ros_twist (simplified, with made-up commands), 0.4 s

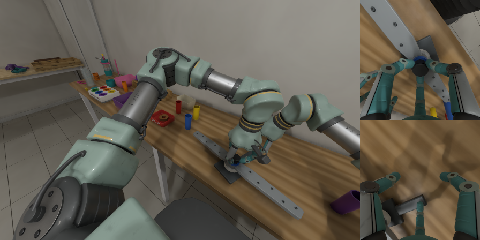R 600 62 907, 13 38 -92, 20 -92 -35, 92, tips 0 -54 147, 47 27 147, -47 27 146. L 433 80 934, 0 0 -100, -96 27 0, 27, tips 0 22 146, 17 -11 146, -19 -11 146. Base. Camera 91 57 1314, 61 51 -60, 64 -77 0

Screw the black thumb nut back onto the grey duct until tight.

right_twist: {linear: {x: 0.000, y: 0.000, z: 0.000}, angular: {x: 0.00, y: 0.00, z: 0.00}}
right_gripper: {position: 0.101}
right_thumb: {thumb_x: 0.000, thumb_y: 0.000, thumb_z: 0.000}
right_index: {index_x: 0.000, index_y: 0.000, index_z: 0.000}
right_middle: {middle_x: 0.000, middle_y: 0.000, middle_z: 0.000}
left_twist: {linear: {x: 0.000, y: -0.001, z: 0.004}, angular: {x: 0.00, y: 0.00, z: -0.02}}
left_gripper: {position: 0.036}
left_thumb: {thumb_x: 0.000, thumb_y: 0.029, thumb_z: 0.007}
left_index: {index_x: 0.027, index_y: -0.021, index_z: 0.009}
left_middle: {middle_x: -0.034, middle_y: -0.016, middle_z: 0.010}
cmd_vel: {linear: {x: 0.000, y: 0.000}, angular: {z: 0.000}}
